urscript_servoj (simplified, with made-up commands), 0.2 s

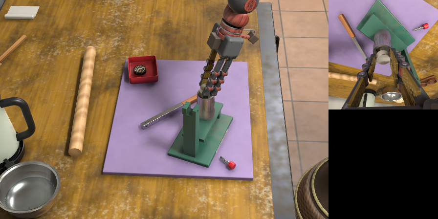R joints -29 17 28 81 1 34 -1, 650 352 198, 29 17 -94, -50 87 1, 31. Torso joints 252. Camera 576 1534 1224, 12 -72 -69, -99 -14 -3
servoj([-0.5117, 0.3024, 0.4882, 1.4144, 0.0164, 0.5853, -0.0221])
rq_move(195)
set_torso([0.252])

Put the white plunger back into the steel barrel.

servoj([-0.5124, 0.3036, 0.4892, 1.4149, 0.0109, 0.5847, -0.0186])
rq_move(169)
